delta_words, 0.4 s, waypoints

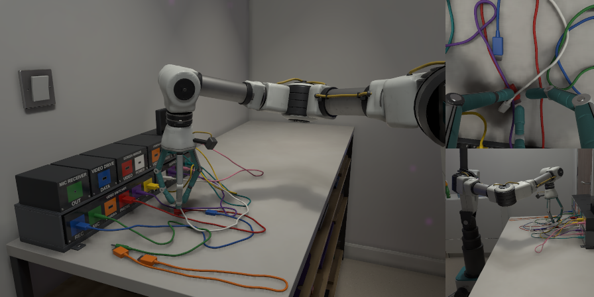R -116 352 838, -7 99 12, -77 2 -64, 20, tips 0 -16 200, 14 8 199, -14 8 199. Base. Camera 393, 0 25 97, 100 1 0

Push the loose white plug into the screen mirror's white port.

R down 15 tipnear 2 cw 5 tipright 1 close 1t500500500i500499500m500500500 B500500500
